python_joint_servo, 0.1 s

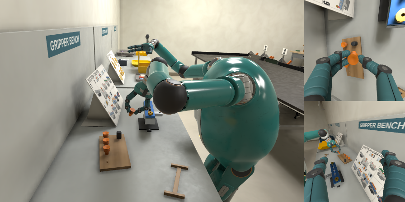R joints 53 59 9 79 -54 85 -140, 523 -285 378, 24 96 -13, 97 -24 3, 126, tips 0 -75 146, 12 74 147, -12 74 147. L joints 85 72 -57 133 -106 87 -87, 436 178 172, 44 -4 -90, -88 -22 -42, 17, tips 0 16 145, 12 -18 146, -12 -18 146. Torso joints 470. Base. Camera 222 1000 536, 15 -93 -35, -98 -18 5
right.servo_j([0.930, 1.021, 0.162, 1.373, -0.940, 1.487, -2.443])
right.gripper.move(0.126)
right.move_thumb(0.000, -0.075, 0.146)
right.move_index(0.012, 0.074, 0.147)
right.move_middle(-0.012, 0.074, 0.147)
left.servo_j([1.475, 1.254, -0.989, 2.325, -1.853, 1.526, -1.524])
left.gripper.move(0.017)
left.move_thumb(0.000, 0.016, 0.145)
left.move_index(0.012, -0.018, 0.146)
left.move_middle(-0.012, -0.018, 0.146)
torso.move(0.470)
base.move(0.000, 0.000, 0.000)

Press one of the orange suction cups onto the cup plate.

left.servo_j([1.568, 1.092, -0.981, 2.239, -1.718, 1.611, -1.444])
left.gripper.move(0.002)
left.move_thumb(0.000, 0.009, 0.142)
left.move_index(0.012, -0.012, 0.144)
left.move_middle(-0.012, -0.013, 0.144)
